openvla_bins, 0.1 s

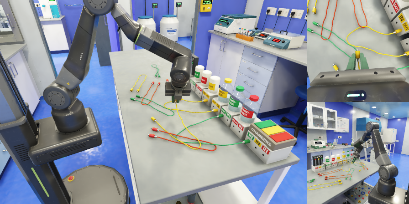R 110 -10 870, 2 50 86, 100 0 -2, 13. Base. Camera 547, -2 -85 -53

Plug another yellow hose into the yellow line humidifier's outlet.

140 126 129 128 151 142 0 128 128 128
